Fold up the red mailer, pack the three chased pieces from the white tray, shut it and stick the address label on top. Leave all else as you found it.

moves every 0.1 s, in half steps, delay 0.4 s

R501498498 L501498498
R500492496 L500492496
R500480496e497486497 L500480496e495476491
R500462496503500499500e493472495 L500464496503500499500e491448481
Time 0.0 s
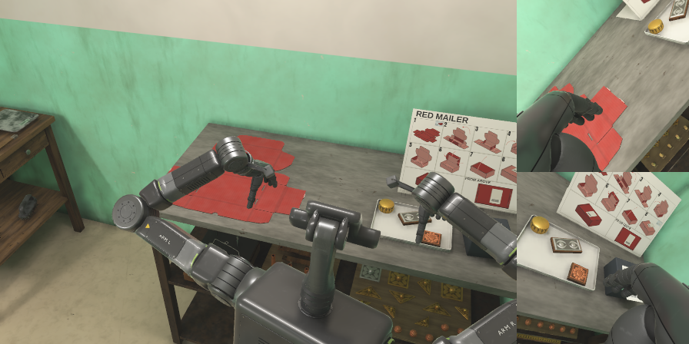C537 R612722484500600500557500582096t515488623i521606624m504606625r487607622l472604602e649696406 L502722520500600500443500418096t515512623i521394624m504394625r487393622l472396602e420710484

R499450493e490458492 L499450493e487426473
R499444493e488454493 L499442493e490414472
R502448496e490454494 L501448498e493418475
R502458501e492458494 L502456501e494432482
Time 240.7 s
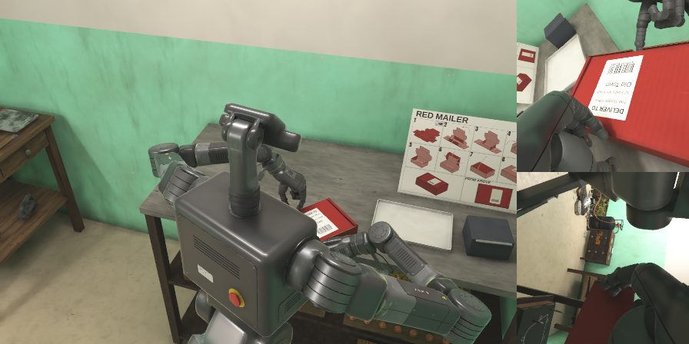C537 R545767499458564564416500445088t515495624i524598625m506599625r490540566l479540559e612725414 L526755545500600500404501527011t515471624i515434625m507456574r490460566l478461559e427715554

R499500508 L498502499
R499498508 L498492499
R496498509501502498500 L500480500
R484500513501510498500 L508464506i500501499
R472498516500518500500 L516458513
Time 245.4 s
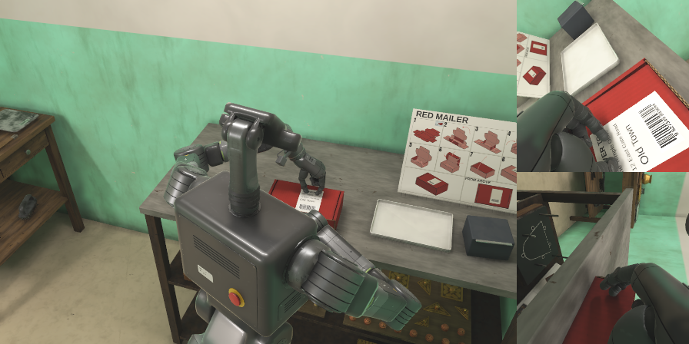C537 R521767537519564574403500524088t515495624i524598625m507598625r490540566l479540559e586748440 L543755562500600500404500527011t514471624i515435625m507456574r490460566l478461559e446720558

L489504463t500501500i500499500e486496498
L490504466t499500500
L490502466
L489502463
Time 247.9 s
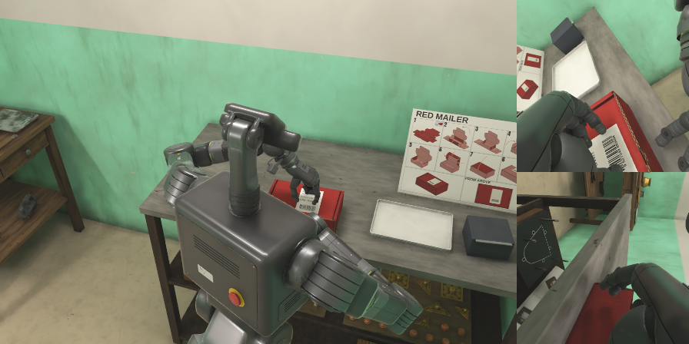C537 R519766532518564575403500524088t515495624i524598625m507599625r490540566l479540559e586749437 L535747545500600500403500525029t515483624i515422625m507456574r490460566l478461559e437716558

R579446487481512516500 L426470565500482494500
R581448492480514518500 L429472562498482495500
R582450495480516518500 L456482538499488497500
R582452495482516518500 L487492512
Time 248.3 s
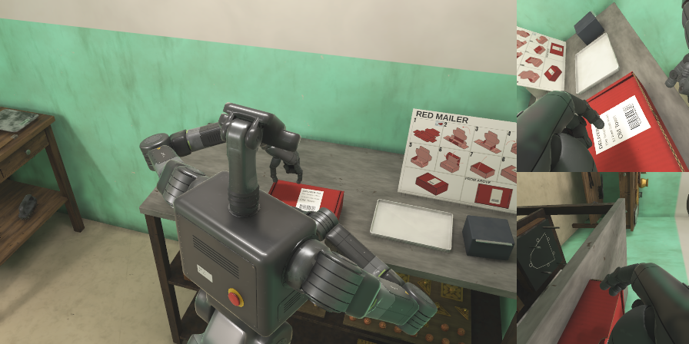C537 R527758524516571568403498525088t515495624i524598625m507599625r490540566l479540559e595742434 L520737559505600499401505515040t515491624i515416625m507456574r490460566l478461559e420707554

R584452496482516518500
R578456495482514517500
R546470498489508511500
R513488499
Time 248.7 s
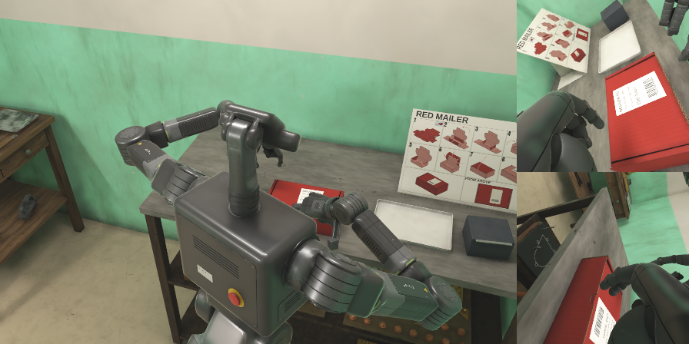C537 R544747522513582556407490535088t515495624i524598625m507599625r490540566l479540559e605732429 L506732571509600499400509503040t515491624i515416625m507456574r490460566l478461559e407697548

hold
hold
hold
hold
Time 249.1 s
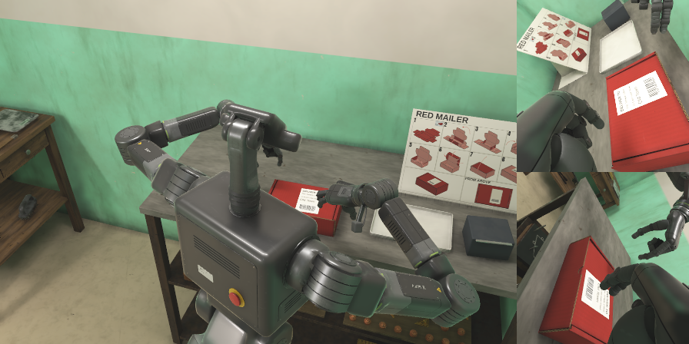C537 R559739521507589545412484545088t515495624i524598625m507599625r490540566l479540559e610725426 L507732571509600500400509503040t515491624i515416625m507456574r490460566l478461559e407697548

hold
hold
hold
hold
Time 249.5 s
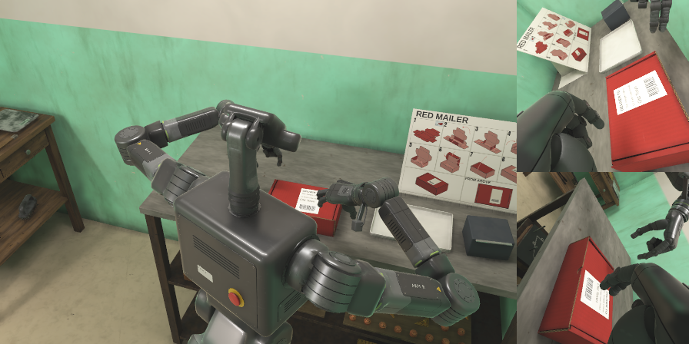C537 R558739521507589545412484545088t515495624i524598625m507599625r490540566l479540559e610725426 L506732571509600500400509503040t515491624i515416625m507456574r490460566l478461559e407697548

hold
hold
hold
hold
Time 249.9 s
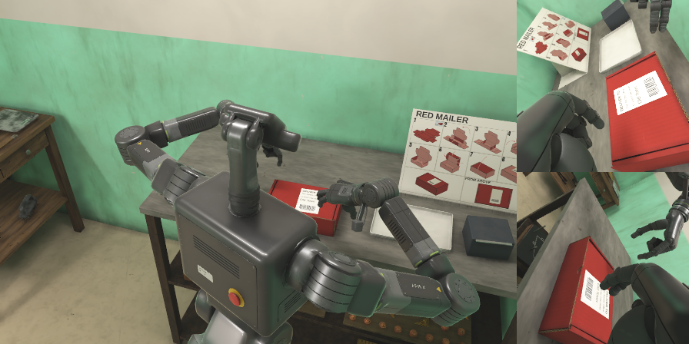C537 R558739521507589545412484545088t515495624i524598625m507599625r490540566l479540559e610725426 L506732571509600500400509503040t515491624i515416625m507456574r490460566l478461559e407697548

hold
hold
hold
hold
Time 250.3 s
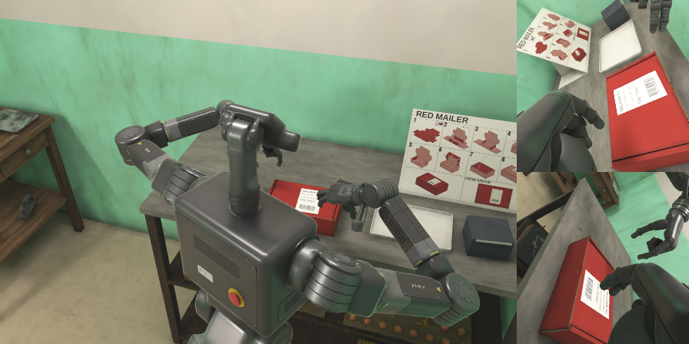C537 R558739521507589545412484545088t515495624i524598625m507599625r490540566l479540559e610725426 L506732571509600500400509503040t515491624i515416625m507456574r490460566l478461559e407697548

done
